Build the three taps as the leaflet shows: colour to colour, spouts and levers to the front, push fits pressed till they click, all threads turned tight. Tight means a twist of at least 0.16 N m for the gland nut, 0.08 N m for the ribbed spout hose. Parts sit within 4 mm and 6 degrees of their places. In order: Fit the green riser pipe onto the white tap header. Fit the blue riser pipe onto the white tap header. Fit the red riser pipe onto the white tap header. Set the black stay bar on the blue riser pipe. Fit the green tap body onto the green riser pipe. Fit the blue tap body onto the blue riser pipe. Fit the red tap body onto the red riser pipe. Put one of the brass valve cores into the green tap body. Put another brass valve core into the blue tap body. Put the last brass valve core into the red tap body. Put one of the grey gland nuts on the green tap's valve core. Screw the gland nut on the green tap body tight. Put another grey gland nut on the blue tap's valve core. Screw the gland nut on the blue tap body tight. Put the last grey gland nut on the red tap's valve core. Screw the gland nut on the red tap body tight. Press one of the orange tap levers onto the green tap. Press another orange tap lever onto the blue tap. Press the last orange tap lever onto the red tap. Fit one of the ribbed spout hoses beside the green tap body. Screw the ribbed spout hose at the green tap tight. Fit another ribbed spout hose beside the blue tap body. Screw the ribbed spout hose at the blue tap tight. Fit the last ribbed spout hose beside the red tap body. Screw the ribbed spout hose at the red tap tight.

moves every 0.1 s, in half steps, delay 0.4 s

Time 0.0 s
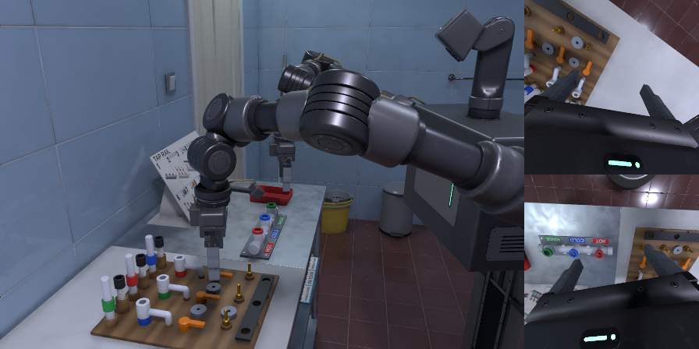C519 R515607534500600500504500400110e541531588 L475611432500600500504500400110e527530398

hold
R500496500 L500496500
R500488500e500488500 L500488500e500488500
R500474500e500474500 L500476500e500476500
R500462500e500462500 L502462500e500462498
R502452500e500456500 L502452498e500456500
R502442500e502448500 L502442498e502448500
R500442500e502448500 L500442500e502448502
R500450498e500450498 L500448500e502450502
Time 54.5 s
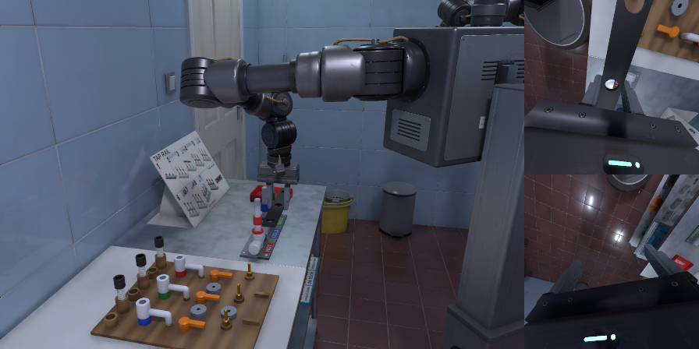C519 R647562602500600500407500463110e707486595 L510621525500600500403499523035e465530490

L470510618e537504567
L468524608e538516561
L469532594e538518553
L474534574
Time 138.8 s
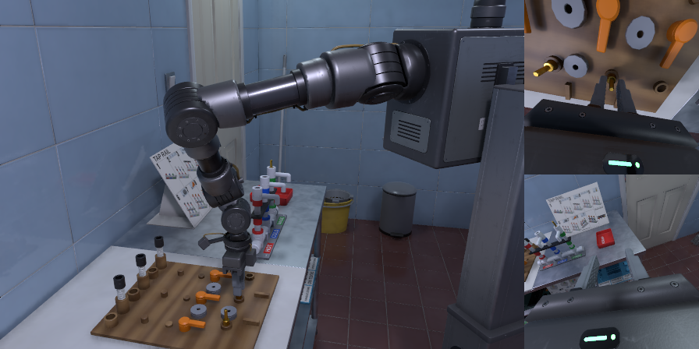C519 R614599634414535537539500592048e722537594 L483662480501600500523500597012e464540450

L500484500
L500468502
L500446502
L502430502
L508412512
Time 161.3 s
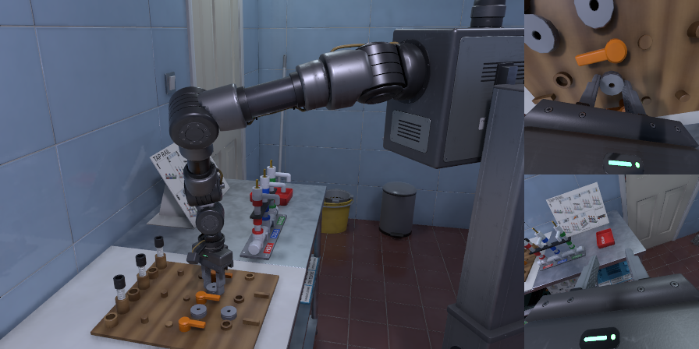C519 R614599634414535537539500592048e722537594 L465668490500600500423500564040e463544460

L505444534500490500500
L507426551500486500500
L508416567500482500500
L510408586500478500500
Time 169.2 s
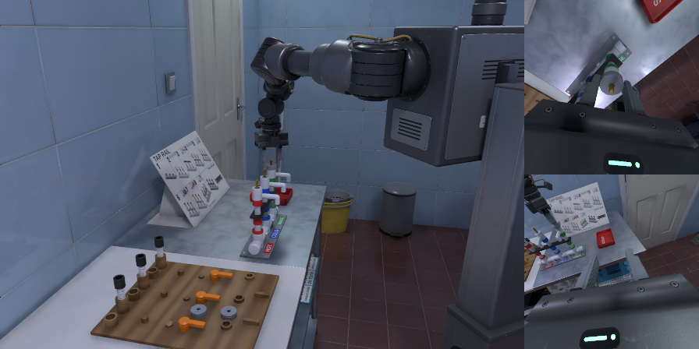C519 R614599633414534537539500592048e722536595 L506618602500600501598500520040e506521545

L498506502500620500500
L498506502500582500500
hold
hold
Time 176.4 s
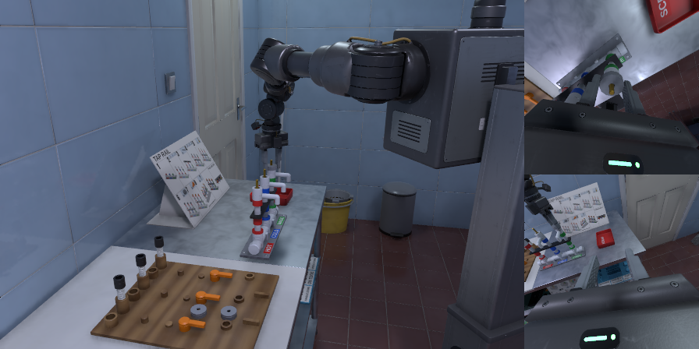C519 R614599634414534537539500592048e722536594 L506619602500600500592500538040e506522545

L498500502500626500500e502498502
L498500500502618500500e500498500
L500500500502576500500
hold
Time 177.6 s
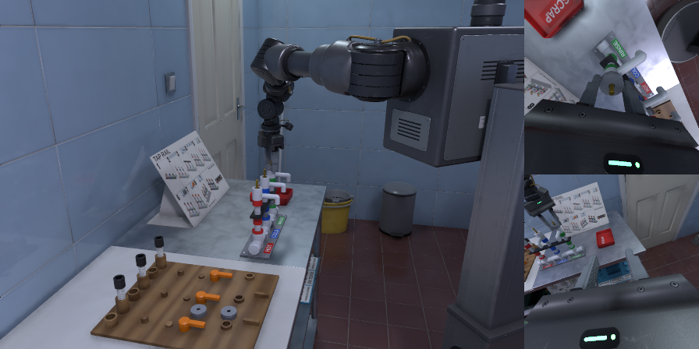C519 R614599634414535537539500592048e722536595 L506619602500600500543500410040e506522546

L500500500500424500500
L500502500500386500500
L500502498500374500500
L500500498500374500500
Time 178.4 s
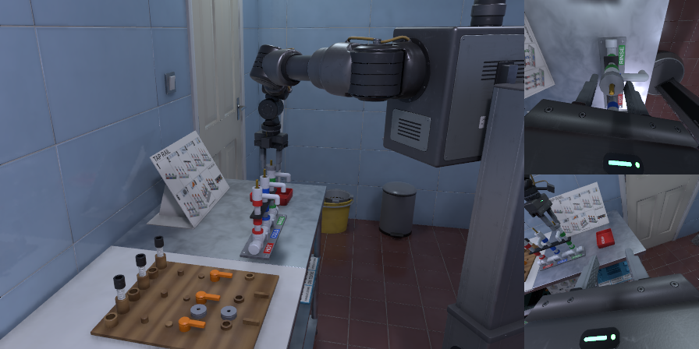C519 R614599634414535537539500592048e722536595 L506619602500600500588500453047e505525545

L502498502500372500500
L500498500500372500500e502502502
L500502498500372500500e502498502
L500500500500374500500e502494502
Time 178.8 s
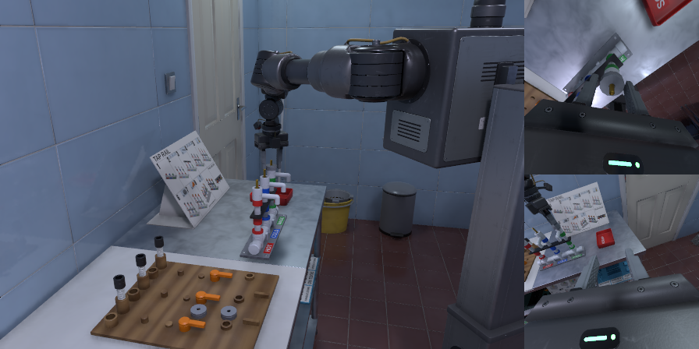C519 R614599633414535537539500592048e722536594 L506619602500600500589500545047e505528545

L500500502500374500500
L500500502500374500500e503504503
L500500500500372500500e500498500
L500500500500374500500e500494498
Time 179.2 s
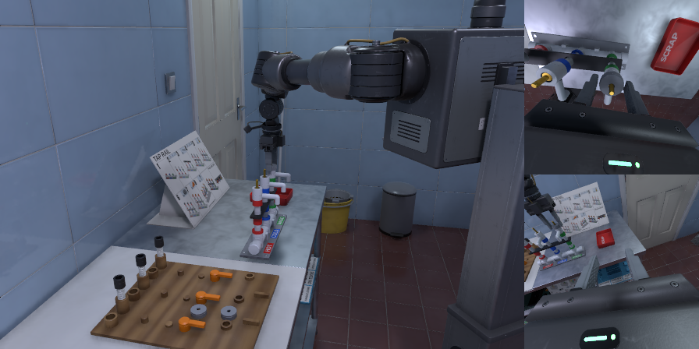C519 R614599634414535537539500592048e722537594 L507619602500600500534500594047e506529545

L498500500500372500500e500498498
L498498500500372500500
L498498500500374500500e500502500
L498500500500372500500e500496498
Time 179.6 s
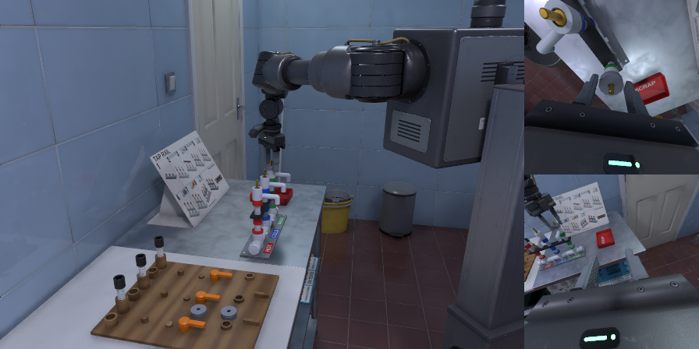C519 R614599634414535537539500592048e722536594 L507619602500600500443500582047e506529545

L498500500500374500500e500494500
L500500498500404500500
L500500500500448500500
hold
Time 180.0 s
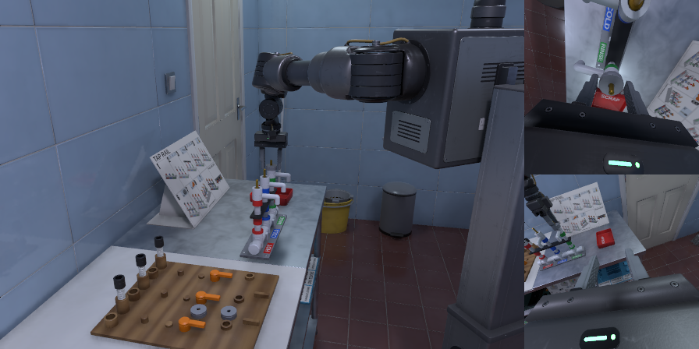C519 R614599634414535537539500592048e722537594 L506618602500600500400500510047e506529545

hold
L500500498500500500460
L500500498500500500460
L500500500500500500460
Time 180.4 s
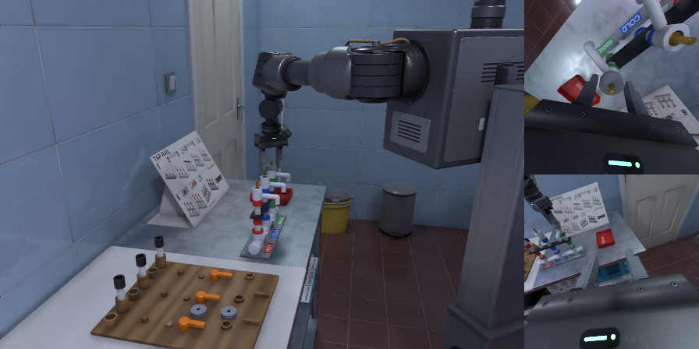C519 R614599634414535537539500592048e722537594 L506619602500600500410500457047e506529545

L500500500500500500490
L500500500500500498490
L500500500500530498490e500486502
L500500500500576500500
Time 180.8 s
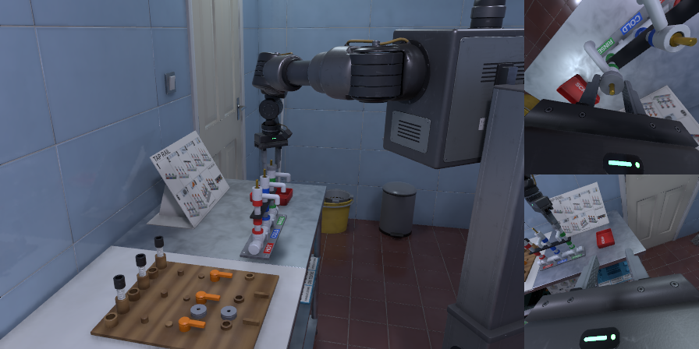C519 R614599634414534537539500592048e722537594 L506619602500600500410500457040e506529545

L502500500500612498500
L502500500500626498500
L500500500500626500500
L500500498500628500500
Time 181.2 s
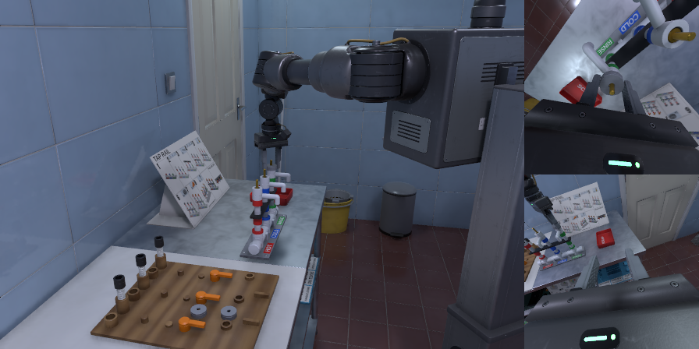C519 R614599634414534537539500592048e722536594 L506619602500600500405500468040e506529545

L500500498500626500500
L500500498498626500500e503492503
L500500498498626500500e504502501
L500500498498626500500e502504502
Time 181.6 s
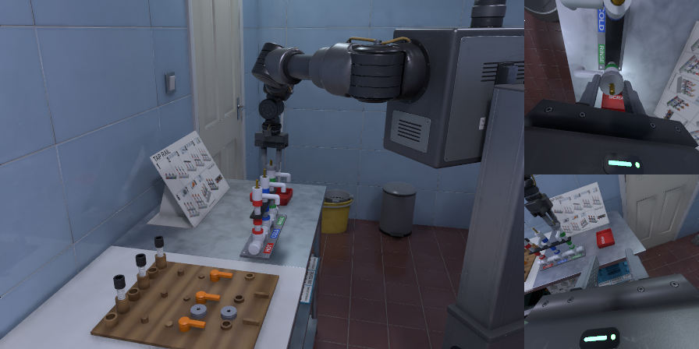C519 R614599633414534537539500592048e722536594 L506619602500600500413500549040e507524546

L498500498498626500500e502500502
L498500498500626500500e498498500
L498500500500608500500
L498500500500576502500e502498502
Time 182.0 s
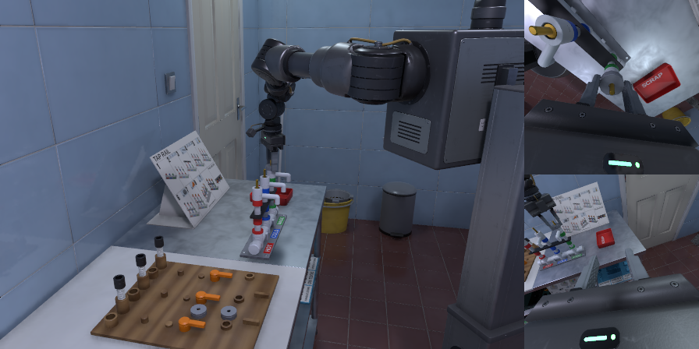C519 R614599634414534537539500592048e722537594 L507619602500600500480500598040e507522546

L498498500500552502500e500506502
L498498500500544502500
L498498500500542502500
L498498500500542502500e502500502
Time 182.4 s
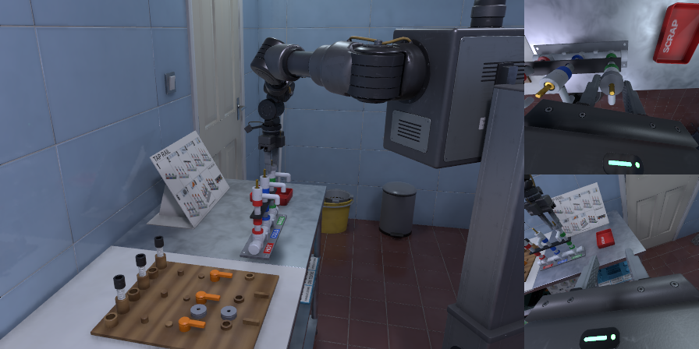C519 R614599634414534537539500592048e722536594 L507619602501600500554500584040e506521545

L498498500500562502500
L498498500500592502500e502498502
L498498500500618502500e502502502
L498498500500624502500
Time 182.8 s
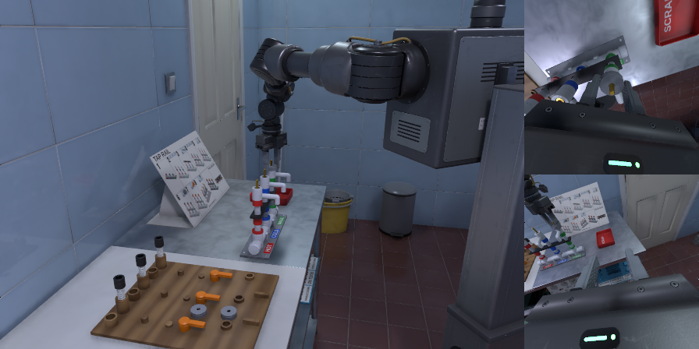C519 R614599634414535537539500592048e722536594 L507619602500600500577499564040e506522545

L498498502500628502500e503500503
L498498502502628502500e500502500
L498498502502626502500e498504500
L498498502502626500500e498498500
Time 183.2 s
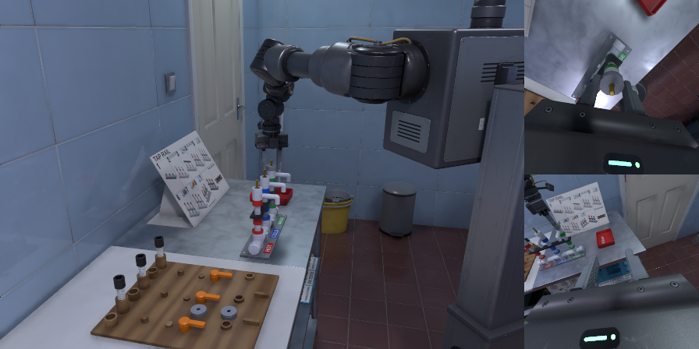C519 R614599633414535537539500592048e722537594 L507619602501600500598499517040e506522545

L498498502502598502500
L500498502502552502500
hold
L500498500502502500500
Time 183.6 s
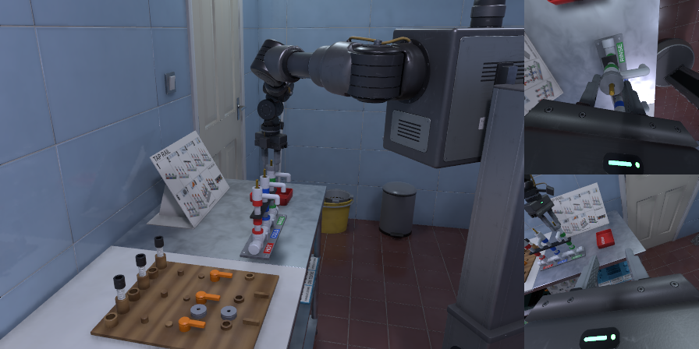C519 R614599634414534537539500592048e722536594 L506619602501600499571499429040e506522545

hold
hold
hold
hold
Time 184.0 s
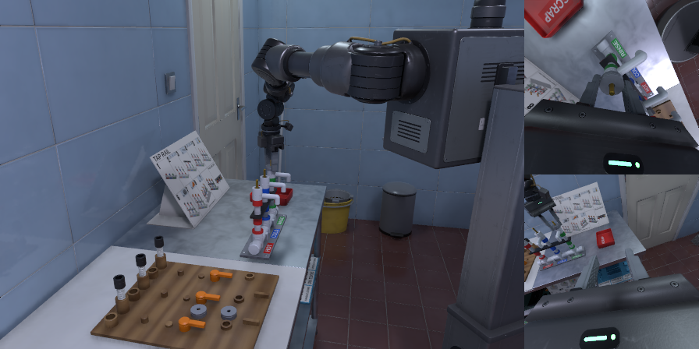C519 R614599634414535537539500592048e722537594 L506619602500600499543499410040e507522546

hold
L500496500
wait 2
L500496500502500500510
L500496500502500500507
hold
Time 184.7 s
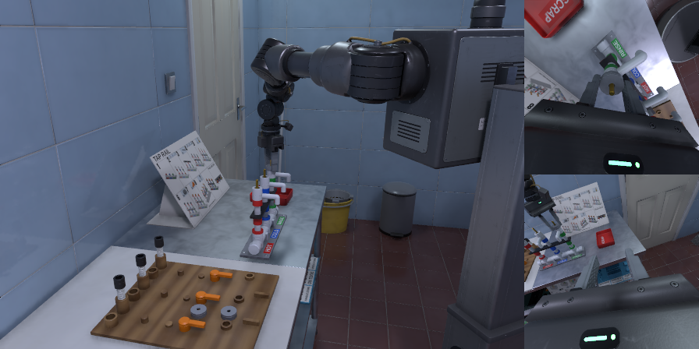C519 R614599634414535537539500592048e722537594 L506619602500600500543499410040e507522546

hold
L500500498500488500500
L500502500500448500500
L500502500500404500500
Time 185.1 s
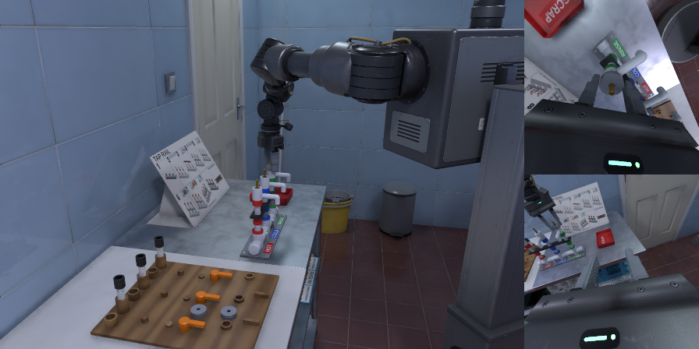C519 R614599634414535537539500592048e722537594 L506619602500600500543500410042e506522546

L500500498500380500500
L502500498500372500500
L502500498500374500500
L502500498500374500500
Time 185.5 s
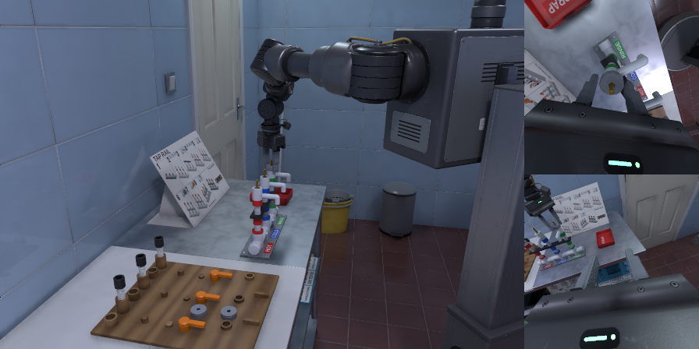C519 R614599634414534537539500592048e722537594 L506619602500600500561500421047e506522545

L502500498500374500500e500510502
L502500498500372500500e501500504
L502500500500372500500e503494503
L502500502500374500500
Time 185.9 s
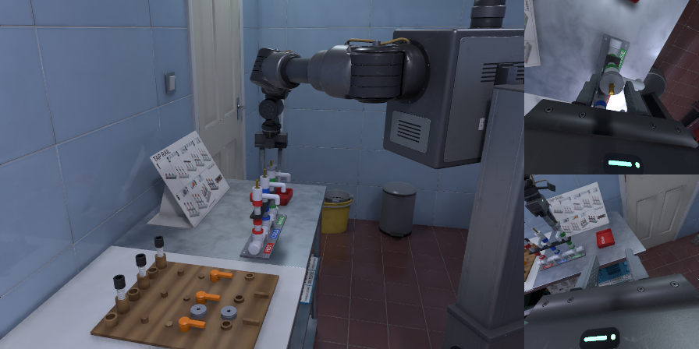C519 R614599634414535537539500592048e722537594 L506619602500600500599500484047e505527545

L502500502500374500500e505500503
L500498500500374500500e502498502
L500498500500374500500e502498502
L500500500500372500500e502504498
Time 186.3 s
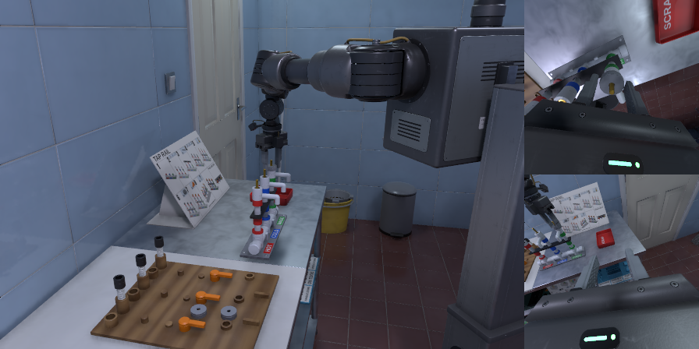C519 R614599634414535537539500592048e722536595 L507619602500600500570500571047e505528544

L500500502500374500500e505502503
L500500502500374500500e504500501
L500500502500374500500e503500503
L500500500500374500500e500502500
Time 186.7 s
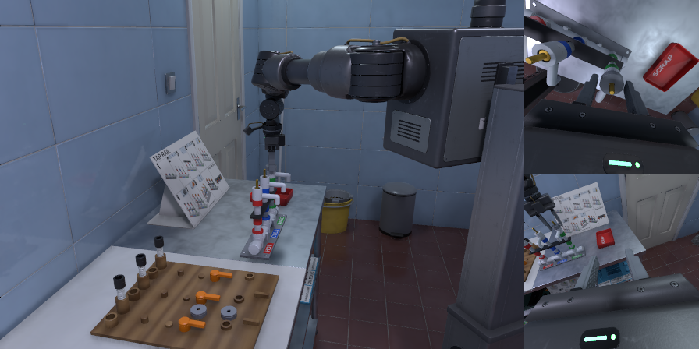C519 R614599634414535537539500592048e722536594 L507618602500600500492500600047e506528545

L498498500500372500500e500500500
L498500500500372500500e500498498
L496500499500372500500
L498500500500386500500e500500498
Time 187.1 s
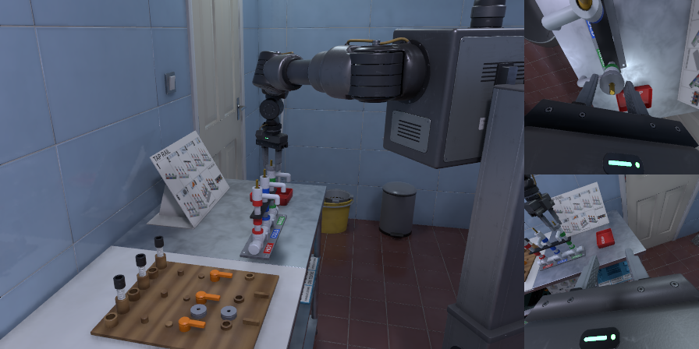C519 R614599634414535537539500592048e722537594 L507619603500600500420500560047e506529545

L498500500500424500500
hold
L500500498
hold
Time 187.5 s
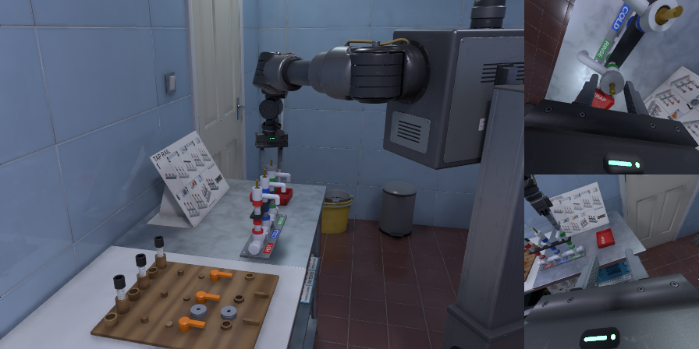C519 R614599633414535537539500592048e722537594 L506619603500600500402500478047e506529545

L500498500500500500460
L500500500500500500460
L500500500500500500460
L500500500500500500490
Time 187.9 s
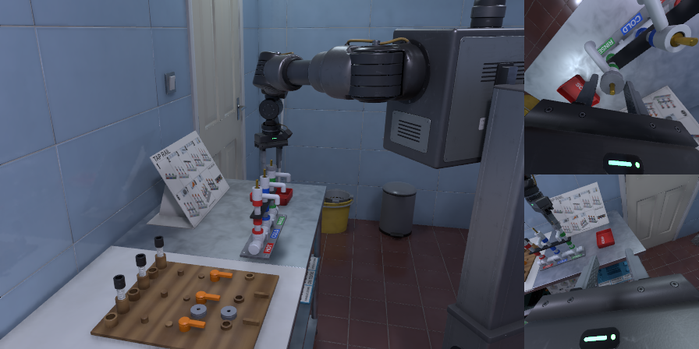C519 R614599634414535537539500592048e722536594 L506619602500600500410500457047e506529545

L500500500500500500490
L500500500500530500490
L502500500500574500500
L502500498500608500500
L502500498500620500500
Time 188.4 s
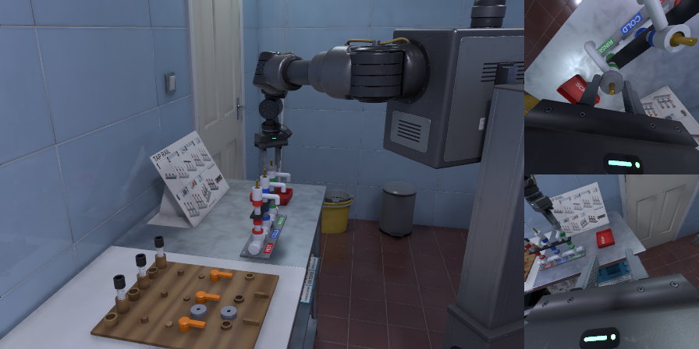C519 R614599634414535537539500592048e722536594 L506619602500600500410500456040e506529545

L502500498500624498500e502468500
L502500498500622500500
L502500498500622500500e503480503
L500500498500622500500e498496502
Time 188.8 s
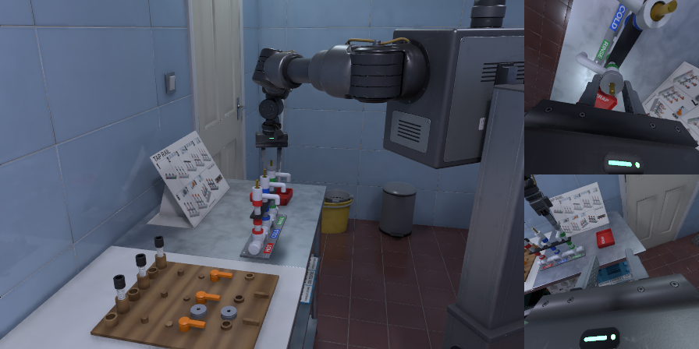C519 R614599634414534537539500592048e722536594 L506619602500600500400500506040e507527546

L500500498500622500500
L500500498500622500500e498500500
L500500498500622500500e498502500
L498500498500622500500e496500499
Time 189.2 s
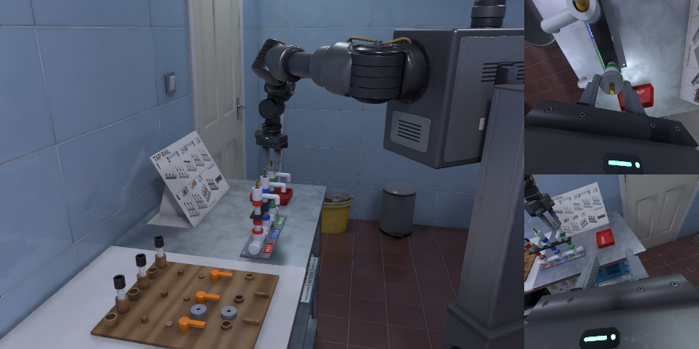C519 R614599634414534537539500592048e722536594 L507619602500600500436500577040e507522546

L498500498500624500500e498496498
L498500498500624500500e496502499
L498500498500622500500e496502499
L498500500500620500500e500500500
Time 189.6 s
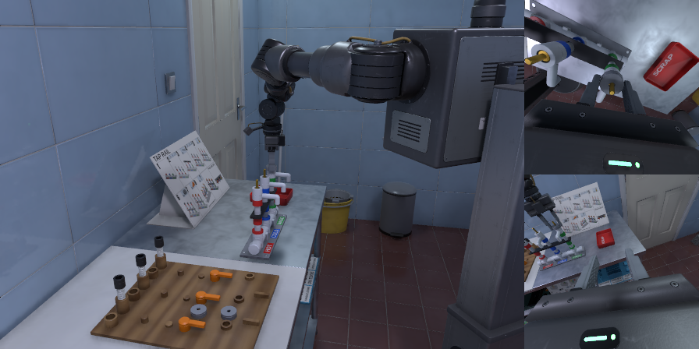C519 R614599634414535537539500592048e722536594 L507619602500600500514500599040e507522546

L498500500500622500500e500498502
L498500500500622500500e500500500
L498500500500624500500e500500498
L498500500500622500500e500500498
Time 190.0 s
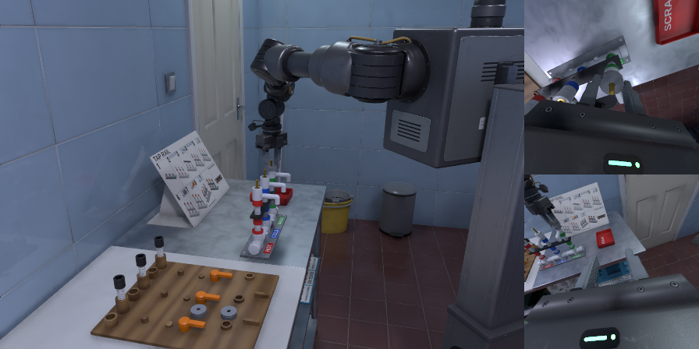C519 R614599634414534537539500592048e722536594 L507619602500600500582500557040e506522545

L498500502500612500500e502500502
L500500502500594500500e502504502
L500500500500574500500
L500500500500558500500e500502500
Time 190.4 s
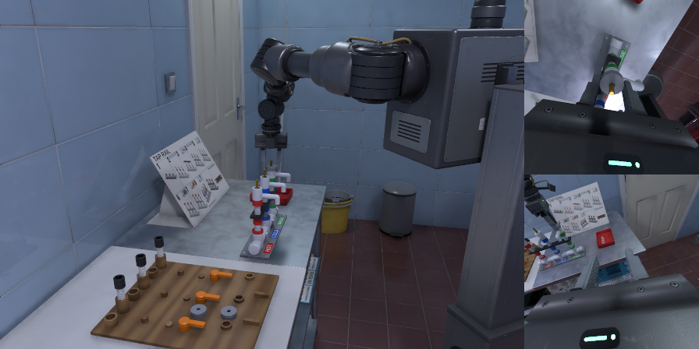C519 R614599634414535537539500592048e722537594 L506619602500600500598500478040e506522545

L500500500500546500500
L500500500500536500500
L500500500500524500500
L500500500500512500500
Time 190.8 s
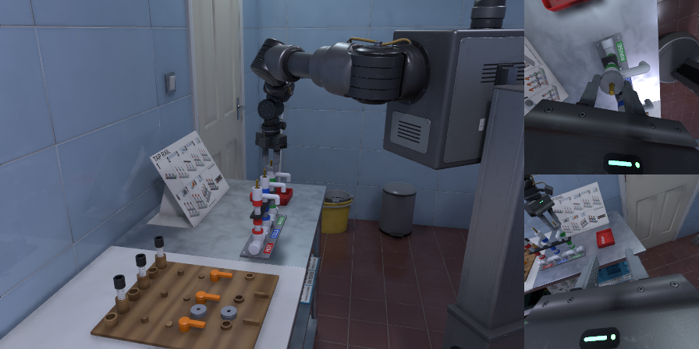C519 R614599633414535537539500592048e722537594 L506619602500600500572500430040e506522546

hold
hold
hold
hold
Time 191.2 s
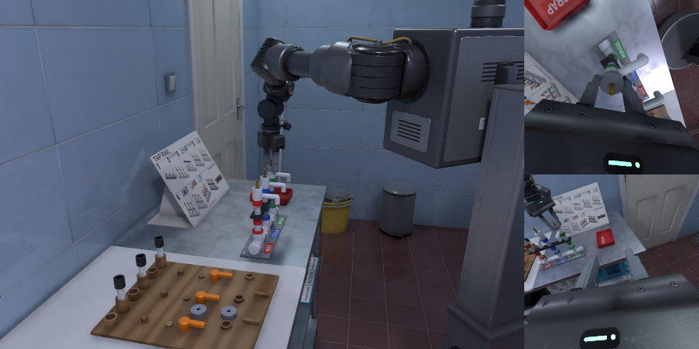C519 R614599633414534537539500592048e722536594 L506619602500600500552500414040e507521546

hold
hold
L500502500500502500512
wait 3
L500496500
L500484500
L498468498
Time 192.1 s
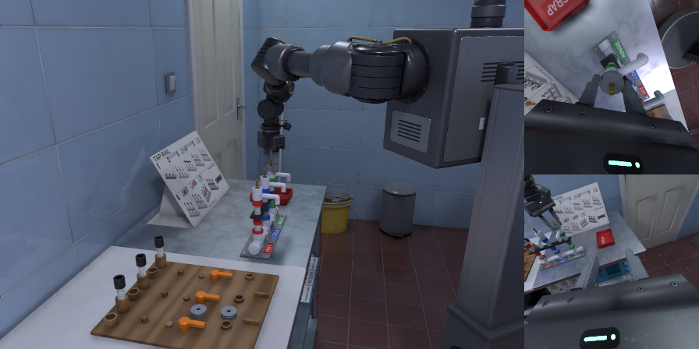C519 R614599633414534537539500592048e722536594 L506619602500600500551500414048e507521546

L497458487500496500500
L494452472500492500500
L490450453500484500500
L486452433500478500500
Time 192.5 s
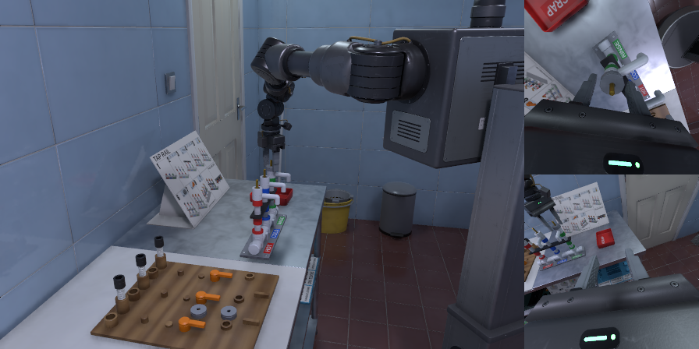C519 R614599634414535537539500592048e722536594 L506619602500600500550500414052e507521546

L479464407500468500500
L475478388500462500500
L473490371500456500500
L472498365498454498500
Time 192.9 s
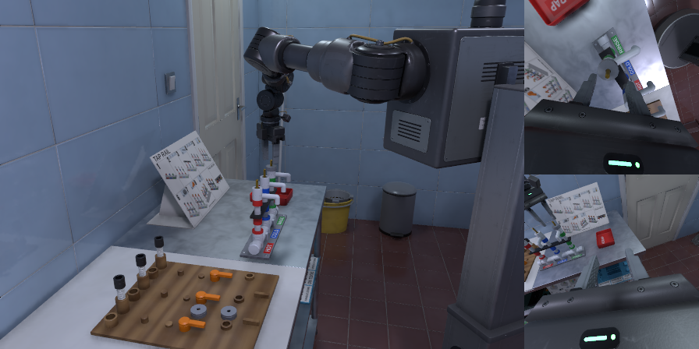C519 R614599634414534537539500592048e722536594 L505611599500600500553500415052e500513541

L471502361498452498500
L470504363498452500500
L470508363498452500500
L472514365498454500500
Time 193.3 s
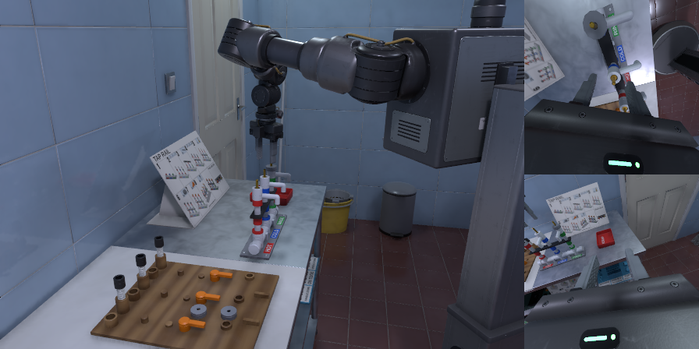C519 R614599634414534537539500592048e722536594 L501604581499600501571501429052e483509524

L472522363498454500500
L474530367498454500500
L473542369498456500500
L474552374500456500500
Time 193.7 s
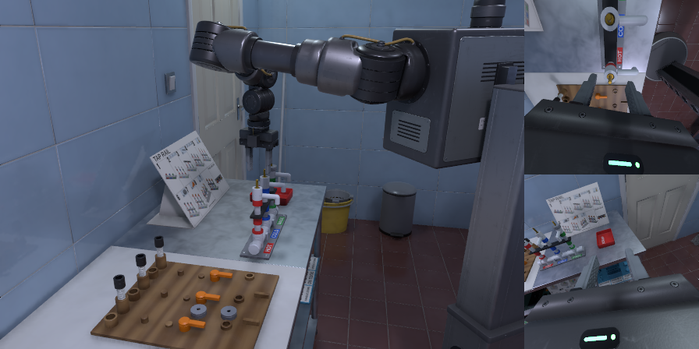C519 R614599634414534537539500592048e722536594 L495605551499600501591501459052e469511502

L475560380500460500500
L476570382500460500500
L478580387498462500500
L478584393500462500500
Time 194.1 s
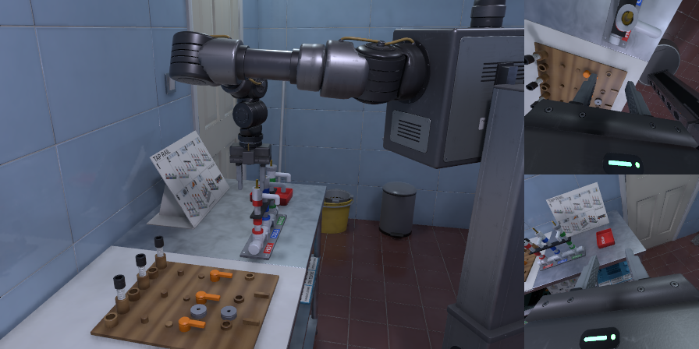C519 R614599633414534537539500592048e722536594 L490610524500600500599500489052e462517477

L477590397500464500500
L477592399500466500500
L478594401500466500500
L480592406500468500500
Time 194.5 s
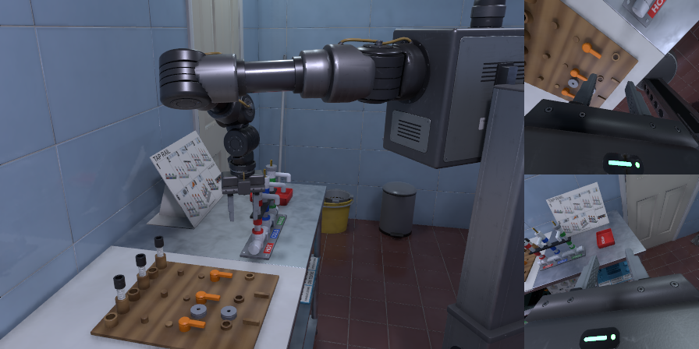C519 R614599633414534537539500592048e722536594 L485624501500600500599500516052e461525454

L482584412500470500500
L485568429502476500500e507514485
L489550448502482502500e506516491
L492534463500488502500
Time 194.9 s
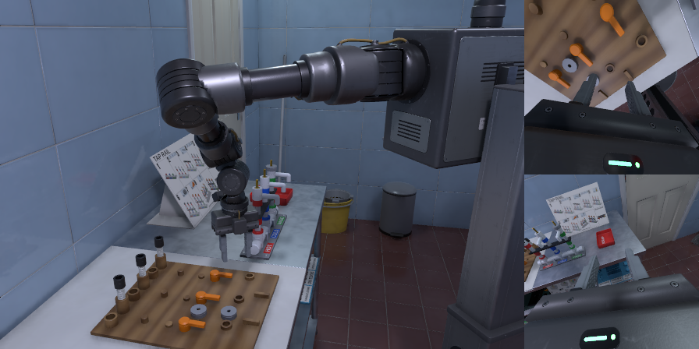C519 R614599633414535537539500592048e722536594 L481642482500600499592500539052e464529441

L498518483500494500500
hold
hold
L500498500
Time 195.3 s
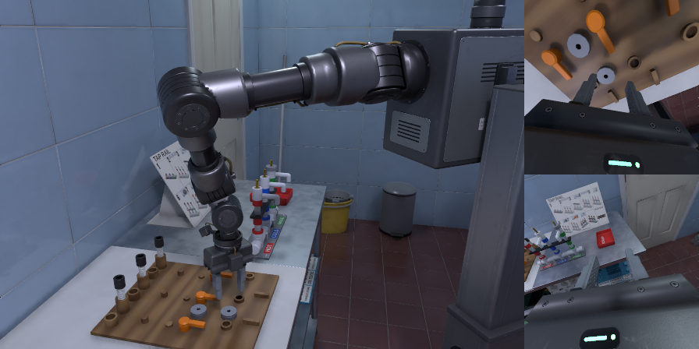C519 R614599633414535537539500592048e722536594 L478656467500600499584500555052e465532438

hold
hold
hold
L500506500
